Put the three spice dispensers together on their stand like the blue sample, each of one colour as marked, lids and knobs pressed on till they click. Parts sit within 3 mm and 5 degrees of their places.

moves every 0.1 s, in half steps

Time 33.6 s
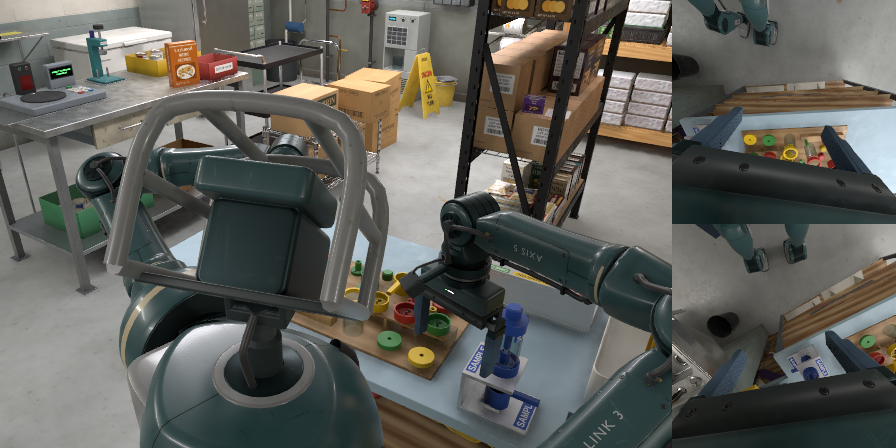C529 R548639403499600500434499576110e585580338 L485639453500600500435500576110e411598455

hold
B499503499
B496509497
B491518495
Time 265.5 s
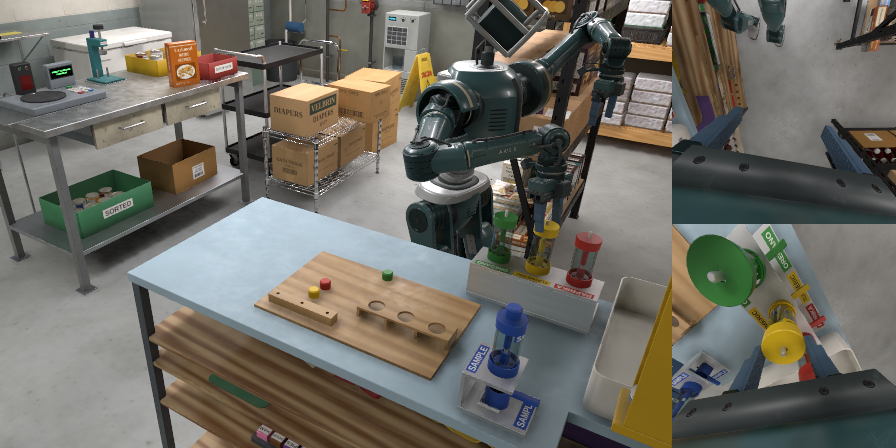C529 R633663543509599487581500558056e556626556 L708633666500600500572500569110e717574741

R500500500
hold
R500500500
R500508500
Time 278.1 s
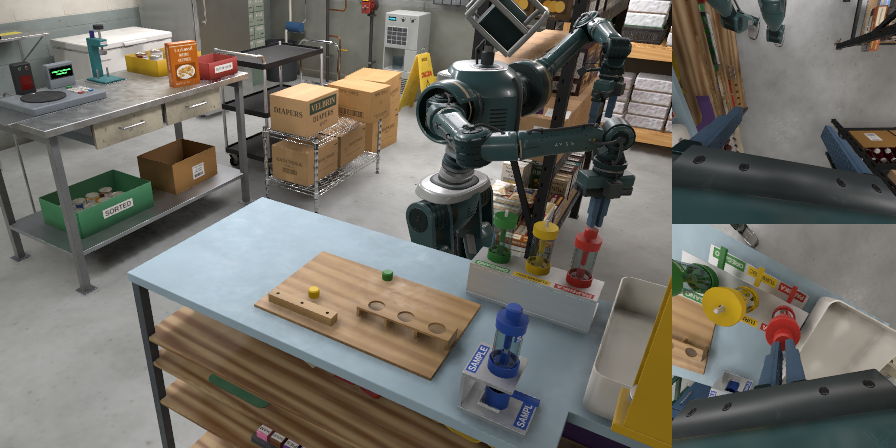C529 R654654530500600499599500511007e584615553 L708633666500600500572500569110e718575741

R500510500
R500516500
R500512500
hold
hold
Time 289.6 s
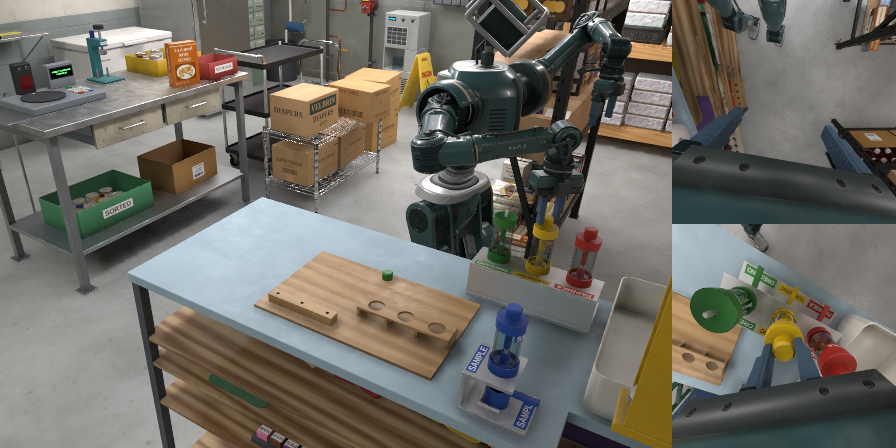C529 R632660544501600499599499513029e560620555 L708633666500600500572500569110e718575741

hold
R502504500502500500512
hold
R500502500500500500500
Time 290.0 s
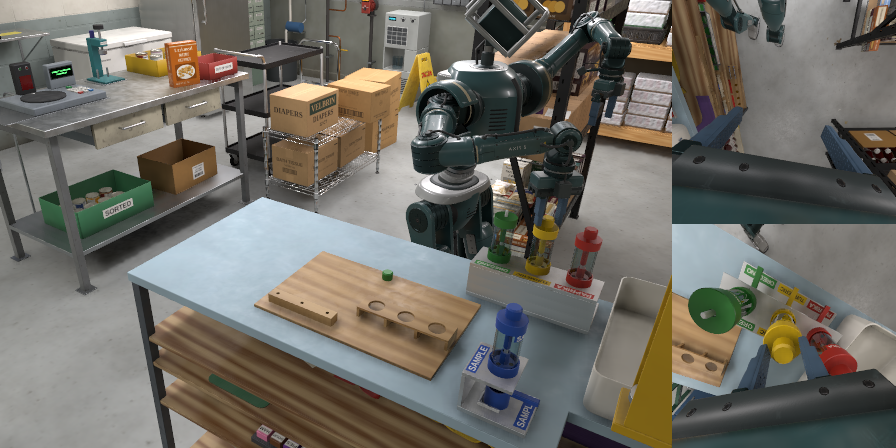C529 R633661544501600500599499513041e560620555 L708633666500600500572500569110e718575741

R500498500
R500494500
R498474500
R496456500500502500500
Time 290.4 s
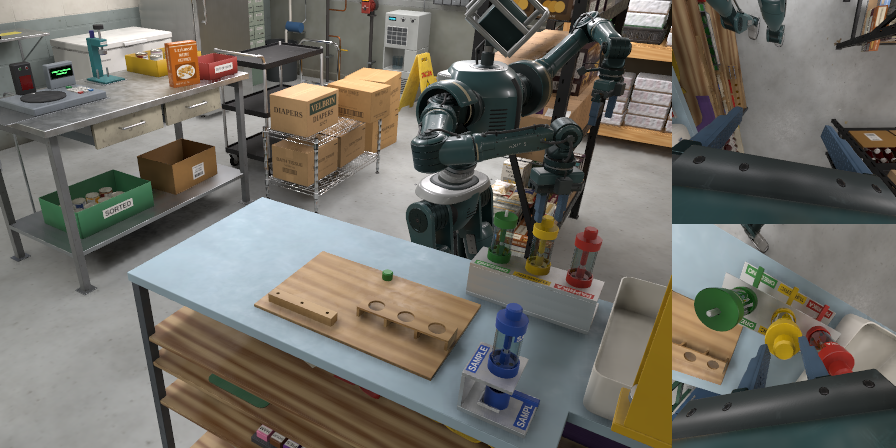C529 R632657544501600499599499513041e560620555 L708633666500600500572500569110e718575741

R498464500
hold
hold
R500502500500500500493
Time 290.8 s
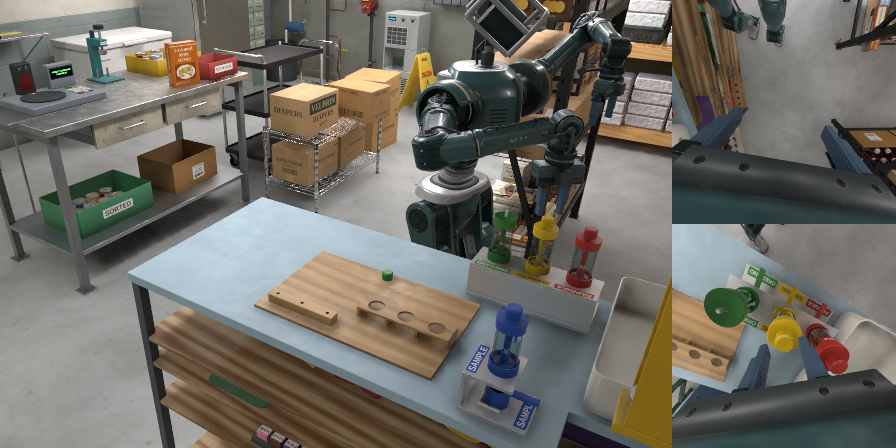C529 R632654544501600499599499512041e560618555 L708633666500600500572500569110e718575741

hold
hold
hold
R500500498500500500474
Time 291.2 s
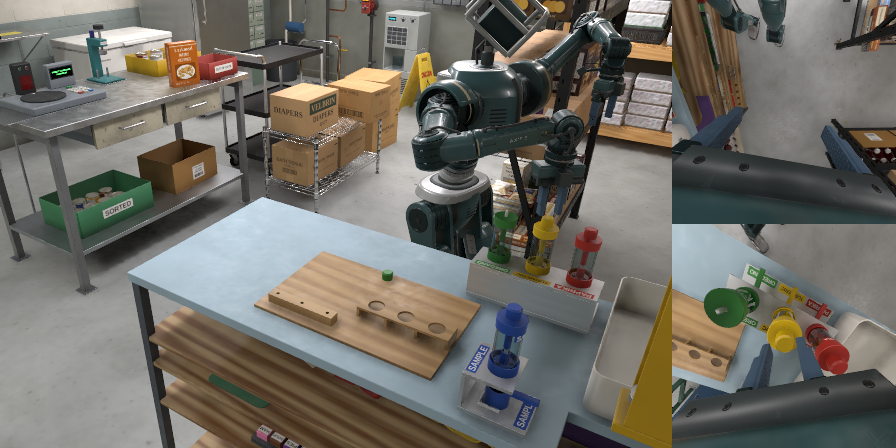C529 R632654544501600499599499512030e560618555 L708633666500600500572500569110e718575741

hold
R500500500
hold
hold
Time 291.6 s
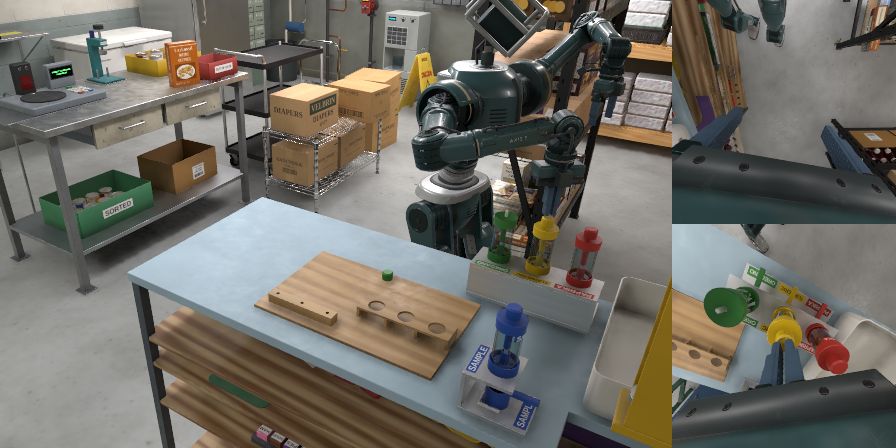C529 R632654544501600499599499512005e560618555 L708633666500600500572500569110e718575741

hold
R500502500
R500510500
R500516500
R500512500
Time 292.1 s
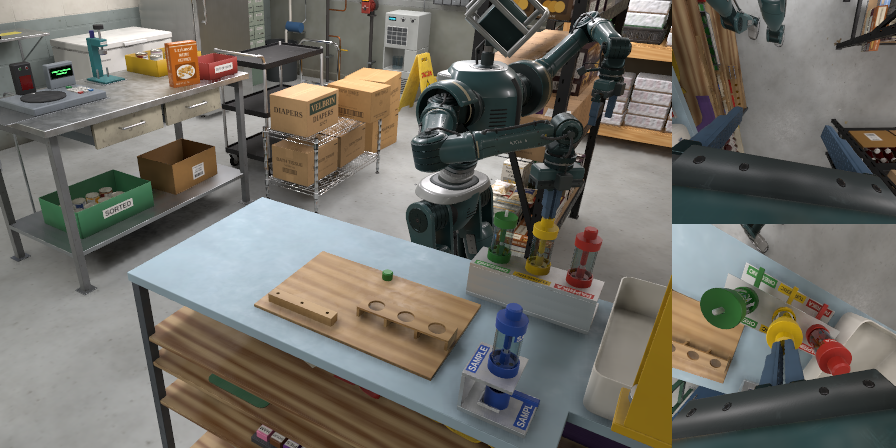C529 R632656544501600499599499512005e560619555 L708633666500600500572500569110e718575741

hold
R500504500
hold
R500506500
R500512500
R500520500
R498528498
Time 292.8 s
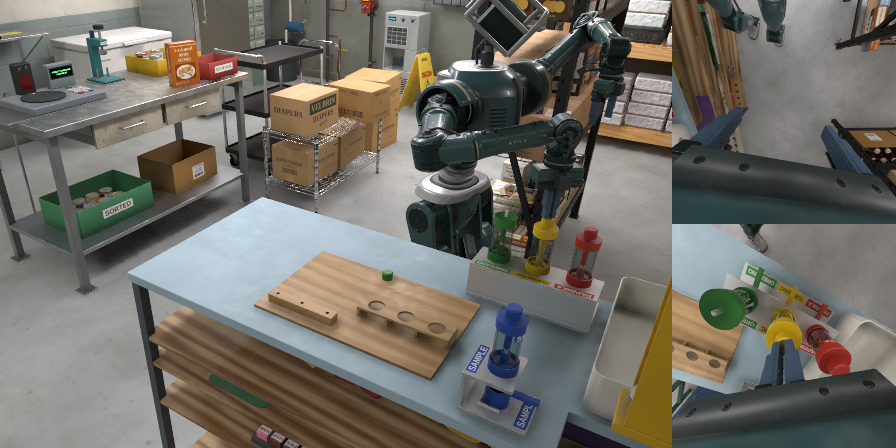C529 R632656544502600499599498512005e560619555 L708633667500600500572500569110e718575741

R498532498
R498532498
hold
R498518496
